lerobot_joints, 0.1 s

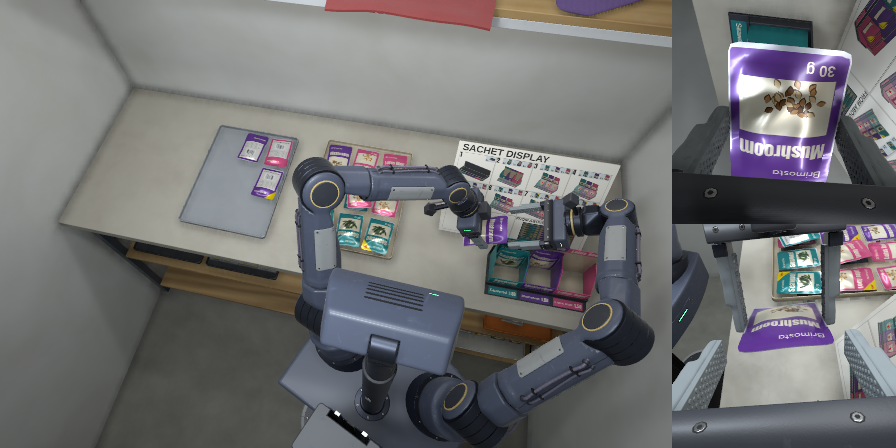R joints 4 40 8 70 30 92 69, 499 -76 264, -34 78 -52, 92 39 0, 89. L joints -3 27 29 99 -15 42 -32, 473 -15 226, 21 -48 -85, 92 40 0, 79. Torso joints 533. Base. Camera -139 -43 1305, 34 30 -89, 57 -82 -5
{"right_j1.pos": 3.9, "right_j2.pos": 40.0, "right_j3.pos": 7.9, "right_j4.pos": 69.5, "right_j5.pos": 29.9, "right_j6.pos": 91.7, "right_j7.pos": 69.2, "right_grip.pos": 81, "left_j1.pos": -2.6, "left_j2.pos": 26.9, "left_j3.pos": 28.8, "left_j4.pos": 99.2, "left_j5.pos": -14.8, "left_j6.pos": 42.5, "left_j7.pos": -32.0, "left_grip.pos": 72, "t1.pos": 533.1, "forward.pos": 0.0, "left.pos": 0.0, "turn_left.pos": 0.0}

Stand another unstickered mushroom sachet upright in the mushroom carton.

{"right_j1.pos": 3.4, "right_j2.pos": 39.8, "right_j3.pos": 8.8, "right_j4.pos": 72.4, "right_j5.pos": 29.8, "right_j6.pos": 88.6, "right_j7.pos": 69.0, "right_grip.pos": 81, "left_j1.pos": -2.5, "left_j2.pos": 26.8, "left_j3.pos": 28.9, "left_j4.pos": 99.2, "left_j5.pos": -14.7, "left_j6.pos": 42.6, "left_j7.pos": -32.0, "left_grip.pos": 67, "t1.pos": 532.8, "forward.pos": 0.0, "left.pos": 0.0, "turn_left.pos": 0.0}
